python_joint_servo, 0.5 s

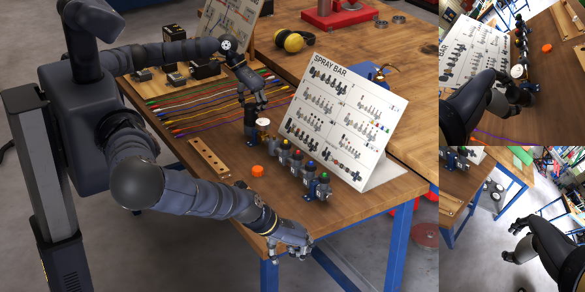R joints 35 120 -69 132 47 -24 63, 337 -467 982, 1 1 -100, 98 -18 0, 48, tips 15 15 125, 24 78 125, 6 78 126, -10 40 66, -21 39 59. L joints 66 43 -62 78 92 -68 -39, 613 207 976, -1 2 -100, -42 91 2, 46, tips 14 -16 124, 24 -78 125, 6 -77 125, -10 -41 57, -22 -41 52. Torso joints 739. Base. Camera -232 -1348 1985, 35 76 -55, 89 -45 -5
right.servo_j([0.614, 2.092, -1.200, 2.311, 0.822, -0.427, 1.102])
right.gripper.move(0.048)
right.move_thumb(0.015, 0.015, 0.125)
right.move_index(0.024, 0.078, 0.125)
right.move_middle(0.006, 0.078, 0.126)
right.move_ring(-0.010, 0.040, 0.066)
right.move_little(-0.021, 0.039, 0.059)
left.servo_j([1.145, 0.752, -1.077, 1.355, 1.611, -1.180, -0.684])
left.gripper.move(0.046)
left.move_thumb(0.014, -0.016, 0.124)
left.move_index(0.024, -0.078, 0.125)
left.move_middle(0.006, -0.077, 0.125)
left.move_ring(-0.010, -0.041, 0.057)
left.move_little(-0.022, -0.041, 0.052)
torso.move(0.739)
base.move(0.000, 0.000, 0.000)

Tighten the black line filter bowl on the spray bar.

right.servo_j([0.616, 2.090, -1.204, 2.310, 0.818, -0.428, 1.104])
right.move_thumb(0.015, 0.016, 0.125)
right.move_index(0.024, 0.077, 0.125)
left.servo_j([0.946, 0.733, -0.901, 1.713, 0.786, -1.297, 0.598])
left.gripper.move(0.047)
left.move_thumb(0.015, -0.016, 0.124)
left.move_index(0.024, -0.077, 0.125)
left.move_ring(-0.010, -0.040, 0.061)
left.move_little(-0.022, -0.039, 0.057)
torso.move(0.740)
